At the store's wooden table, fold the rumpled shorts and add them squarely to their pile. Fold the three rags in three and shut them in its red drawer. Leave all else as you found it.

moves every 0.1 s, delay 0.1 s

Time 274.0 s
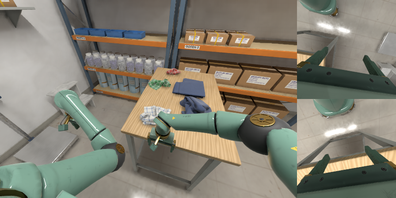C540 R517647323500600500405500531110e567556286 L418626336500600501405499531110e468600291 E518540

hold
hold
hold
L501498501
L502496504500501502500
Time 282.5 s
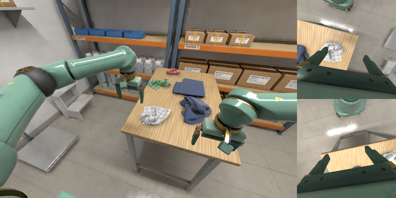C540 R560603301499600500404499529110e613520261 L478593359500600500404500529110e416543321 E518540

hold
hold
hold
R498500499500502501500
R494500498499504503500
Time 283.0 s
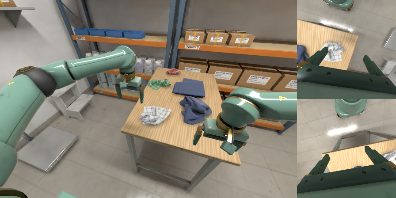C540 R560603301500600500404500529110e613520261 L478593359500600500404500529110e416543321 E518540

R490499496498506506500e503503498
R487498495497510509500e503501497
R483498495496513511500e504503497
R479496495495515513500e504504497
R476494496494518515500e506507496
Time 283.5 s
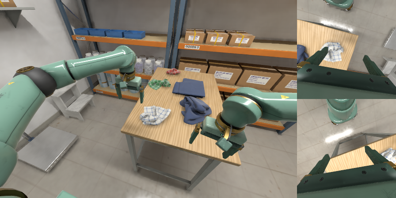C540 R554602299487599497411489544110e614521260 L478593359500600500404500529110e416543321 E518540

R473490497493521518500e507507494
R471486498491525520500e506505494
R469483501488527521500e507507494
R469478506486530523500e508510494
R471473510483533525500e509510492
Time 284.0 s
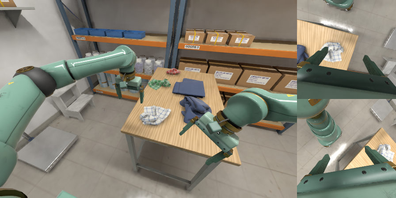C540 R537595299449586495450475583110e618525257 L478593359500600500404500529110e416543321 E518540

R474468515480535527500e509510491 Le500500500
R479465521478537528500e510511490
R486462527475539529500e510511489
R495461533472540530500e510511488
R504462538469541532500e510513488
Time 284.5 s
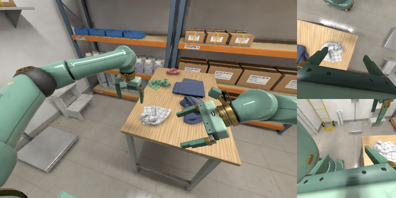C540 R526577310416552516524509597110e623530252 L478593359500600500404500529110e416543321 E518540

R515466541467541534500e510513487
R527471544465541536500
R537477545463542537500
R546487541462542538500
R554497537462541539500
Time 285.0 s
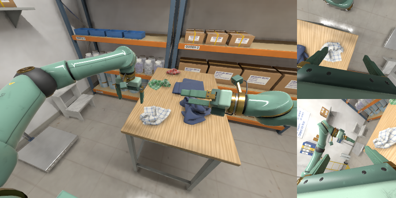C540 R537563332420523556549578539110e626535247 L478593359500600500404500529110e416543321 E518540

R560508530462541540500
R563518521462541541500
R563527511462540541500e508513483
R560534501463539540500
R554540490463539538500
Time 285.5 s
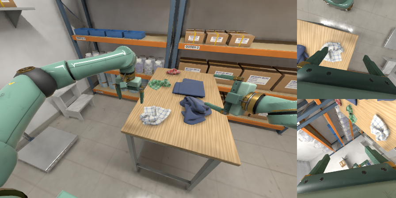C540 R569569346459530586474587457110e630540239 L478593359500600500404500529110e416543321 E518540

R547541480464539536500e505508485
R538534475467536530500e503505490
R528524473471532521500e502500494
R520516471473528514500e501496498
R515511467473525511500e500495500
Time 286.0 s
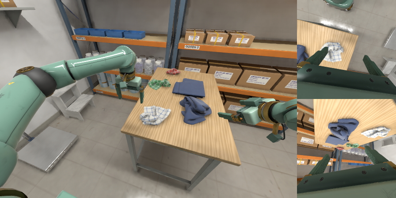C540 R592587336488567573408520467110e633543232 L478593359500600500404500529110e416543321 E518540

R511507464475522510500e500495500
R507504463477520508500e500495500
R505501464478517506500e500496500
R504498466479514504500e500496500
R503496467481512503500e500497500
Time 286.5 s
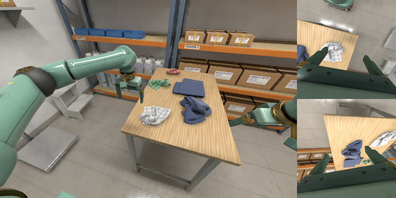C540 R598591317497592539400495504110e633540231 L478593359500600500404500529110e416543321 E518540

R502494470484510502500e500496500
R502493473486508501500e500496500
R502493477487507500500e500498501
R501493480489505499500e500499501
R501493483491504499500e500500501
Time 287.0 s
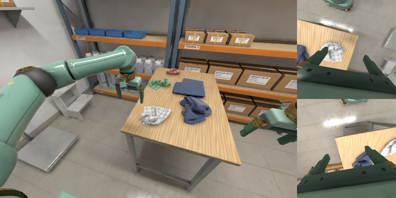C540 R599588301499599512403496524110e633539230 L478593359500600500404500529110e416543321 E518540

R502494486493503500500
R502495490495502500500
R501496493497501499500
R500498496498501499500
R500499498
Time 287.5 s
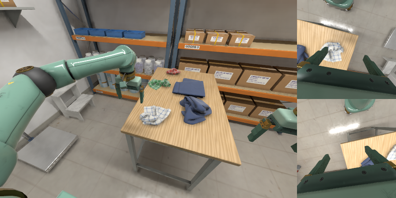C540 R600585295500600501404499529110e633537230 L478593359500600500404500529110e416543321 E518540

hold
hold
E499502
E484514
E459534
E437552
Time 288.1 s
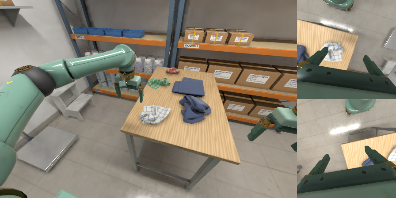C541 R599585296500600500404500528110e633537232 L476592359500600500404500527110e415543320 E517541

E432557
E449542
hold
hold
hold
